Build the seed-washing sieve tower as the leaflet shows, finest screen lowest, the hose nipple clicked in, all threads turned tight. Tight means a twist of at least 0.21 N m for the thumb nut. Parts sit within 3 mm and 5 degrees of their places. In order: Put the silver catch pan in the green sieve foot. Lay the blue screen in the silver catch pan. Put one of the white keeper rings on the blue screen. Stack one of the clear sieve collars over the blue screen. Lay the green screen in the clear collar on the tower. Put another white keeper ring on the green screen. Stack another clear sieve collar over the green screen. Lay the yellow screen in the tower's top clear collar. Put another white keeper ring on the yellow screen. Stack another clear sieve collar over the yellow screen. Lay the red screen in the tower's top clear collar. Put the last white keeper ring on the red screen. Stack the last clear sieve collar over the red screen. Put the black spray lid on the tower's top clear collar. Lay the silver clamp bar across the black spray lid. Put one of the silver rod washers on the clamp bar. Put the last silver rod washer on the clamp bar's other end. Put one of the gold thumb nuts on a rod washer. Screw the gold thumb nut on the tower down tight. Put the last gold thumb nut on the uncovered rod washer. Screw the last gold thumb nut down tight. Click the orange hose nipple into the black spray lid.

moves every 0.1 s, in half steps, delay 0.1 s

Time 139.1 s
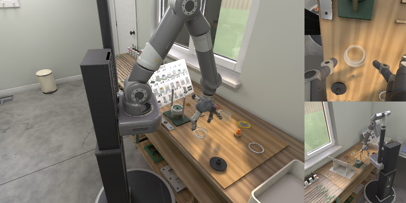C532 R574671457498600500584501554103t500436676i530625657m500562678r470625657e530514441

hold
R500502500501500498500
hold
hold
R499516502
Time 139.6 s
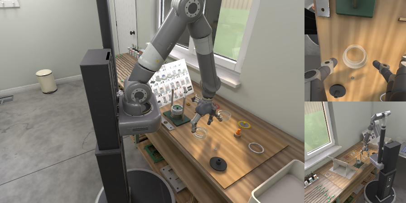C532 R574674457500600500584500554103t500436676i530625657m500562678r470625657e533516442

R499532502
R499538502
R499536502
R500528500
R500520500
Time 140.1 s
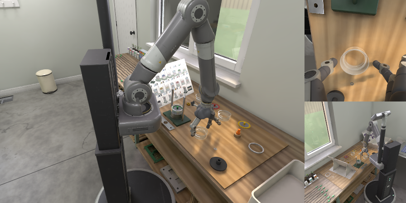C532 R573682457499600500584501554103t500436676i530625657m500562678r470625657e539520445

hold
hold
hold
Rt500509500m500491500
Rt500512500m500488500
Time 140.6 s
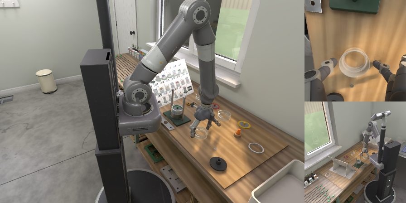C532 R574684457500600500584500554103t500436676i530625657m500562678r470625657e541522445

Rm500488500
Rt500508500m500490499
Rt500493500m500499500
Rt500498501i500499501m500492500r500498502
Rt500504500i500495504m500485499r500493506
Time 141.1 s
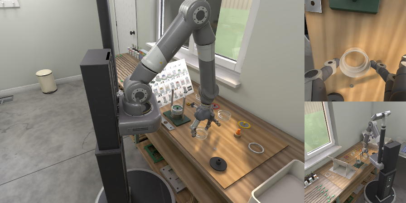C532 R574684457500600500584500554085t500443676i530625657m500551678r470625657e541522445

Rt500514499i500491507m500476496
Rt500515499i500492507m500479497r500492506
Rt500516499i500492506m500478497r500492506
Rt500516499i500492506r500492506
Ri500492506r500492505
